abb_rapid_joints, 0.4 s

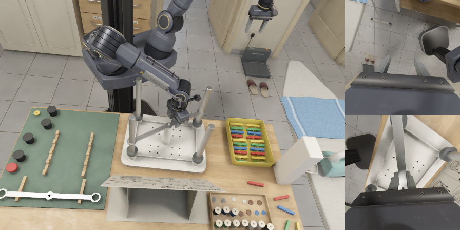R joints -1 52 24 85 -43 60 -41, 519 -61 153, -1 4 -100, 100 -7 -1, 19. L joints 13 8 -23 77 -13 83 -63, 365 506 382, 0 0 -100, -46 -89 0, 65. Torso joints 581. Base. Camera 981 -544 1061, -44 43 -79, 57 81 13
T_ROB_R: MoveAbsJ [-1.4,52.4,24.1,85.2,-42.6,59.7,-41.1], vmax, fine, tool0;
T_ROB_R: g_MoveTo 19.2;
T_ROB_L: MoveAbsJ [13.2,8.5,-22.7,77.0,-13.0,83.3,-62.9], vmax, fine, tool0;
T_ROB_L: g_MoveTo 65.2;
Set_torso [580.9];
Set_base [0.0,0.0,0.0];

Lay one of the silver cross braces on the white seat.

T_ROB_R: g_MoveTo 40.2;
